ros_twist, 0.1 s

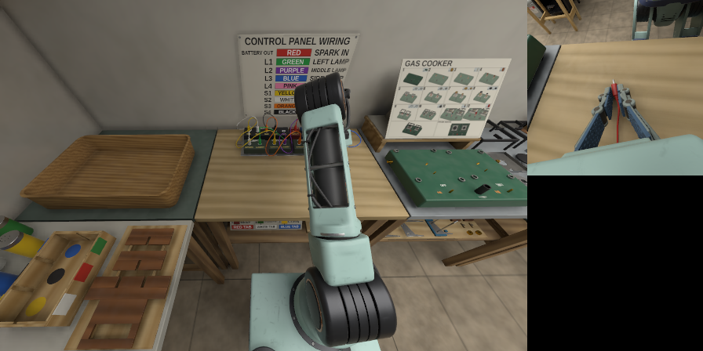R 447 -183 23, -63 -21 -74, -32 95 0, 12. Base. Camera -3 135 565, 65 0 -76, -1 -100 0

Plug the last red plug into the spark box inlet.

twist: {linear: {x: 0.004, y: -0.001, z: 0.032}, angular: {x: 0.01, y: -0.08, z: -0.04}}
gripper: {position: 0.000}
cmd_vel: {linear: {x: 0.000, y: 0.000}, angular: {z: 0.00}}
